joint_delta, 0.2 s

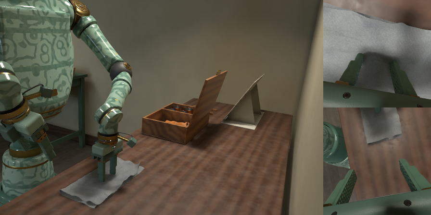R joints 63 68 -86 116 108 -66 -30, 354 -236 197, -1 44 -90, 100 -1 -2, 78. L joints 48 9 -87 72 74 -87 -87, 383 13 20, 0 -2 -100, 0 -100 2, 49. Torso joints 481. Base. Camera 903 -681 516, -41 87 -28, 89 45 7

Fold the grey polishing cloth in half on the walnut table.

L498496500491497506495500 B500500500
